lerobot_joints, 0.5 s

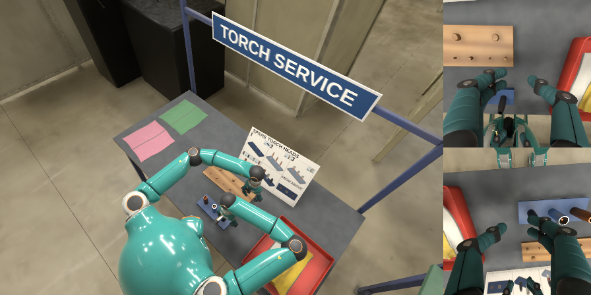R joints 98 44 -72 125 98 -88 13, 300 -38 999, 0 0 -100, 1 100 0, 34, tips 0 -26 145, 12 25 147, -12 25 147. L joints 101 25 -74 74 -84 91 -21, 479 -41 998, -1 -1 -100, -1 -100 1, 34, tips 0 26 146, 12 -25 146, -12 -25 147. Torso joints 482. Base. Camera 0 -294 2166, 41 41 -82, 70 -71 0
{"right_j1.pos": 98.3, "right_j2.pos": 44.0, "right_j3.pos": -71.7, "right_j4.pos": 125.4, "right_j5.pos": 97.5, "right_j6.pos": -88.0, "right_j7.pos": 12.9, "right_grip.pos": 27, "right_thumb_x.pos": 0.0, "right_thumb_y.pos": -25.9, "right_thumb_z.pos": 145.5, "right_index_x.pos": 11.5, "right_index_y.pos": 25.0, "right_index_z.pos": 146.8, "right_middle_x.pos": -11.5, "right_middle_y.pos": 24.9, "right_middle_z.pos": 146.8, "left_j1.pos": 101.3, "left_j2.pos": 25.1, "left_j3.pos": -73.9, "left_j4.pos": 74.0, "left_j5.pos": -84.3, "left_j6.pos": 90.8, "left_j7.pos": -20.7, "left_grip.pos": 27, "left_thumb_x.pos": 0.0, "left_thumb_y.pos": 26.2, "left_thumb_z.pos": 145.7, "left_index_x.pos": 11.5, "left_index_y.pos": -24.6, "left_index_z.pos": 146.5, "left_middle_x.pos": -11.5, "left_middle_y.pos": -25.1, "left_middle_z.pos": 146.7, "t1.pos": 482.2, "forward.pos": 0.0, "left.pos": 0.0, "turn_left.pos": 0.0}

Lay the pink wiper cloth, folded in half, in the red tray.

{"right_j1.pos": 98.3, "right_j2.pos": 44.0, "right_j3.pos": -71.7, "right_j4.pos": 125.4, "right_j5.pos": 97.5, "right_j6.pos": -88.0, "right_j7.pos": 12.9, "right_grip.pos": 27, "right_thumb_x.pos": 0.0, "right_thumb_y.pos": -26.0, "right_thumb_z.pos": 145.4, "right_index_x.pos": 11.5, "right_index_y.pos": 25.1, "right_index_z.pos": 146.8, "right_middle_x.pos": -11.5, "right_middle_y.pos": 25.0, "right_middle_z.pos": 146.8, "left_j1.pos": 101.3, "left_j2.pos": 25.1, "left_j3.pos": -73.9, "left_j4.pos": 74.0, "left_j5.pos": -84.3, "left_j6.pos": 90.8, "left_j7.pos": -20.7, "left_grip.pos": 27, "left_thumb_x.pos": 0.0, "left_thumb_y.pos": 26.3, "left_thumb_z.pos": 145.7, "left_index_x.pos": 11.5, "left_index_y.pos": -25.0, "left_index_z.pos": 146.8, "left_middle_x.pos": -11.5, "left_middle_y.pos": -24.6, "left_middle_z.pos": 146.6, "t1.pos": 482.2, "forward.pos": -0.1, "left.pos": 85.9, "turn_left.pos": 0.0}
